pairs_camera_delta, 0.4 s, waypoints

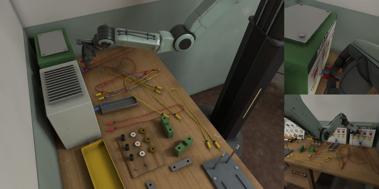R -292 -166 1048, -38 71 59, -33 -70 63, 0, tips 22 42 129, 25 66 131, 8 54 76, -14 52 67. Base. Camera 827, -1 -67 -74

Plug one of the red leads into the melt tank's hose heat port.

position x=-9 y=+2 z=-1 rotation rx=+0.0 ry=+0.1 rz=-0.1 grip=+1 thumb thumb_x=+2 thumb_y=+9 thumb_z=-4 index index_x=+1 index_y=-8 index_z=-5 middle middle_x=+0 middle_y=+0 middle_z=+0 ring ring_x=+0 ring_y=-1 ring_z=+0 | base forward=+0 left=+0 turn_left=+0.0
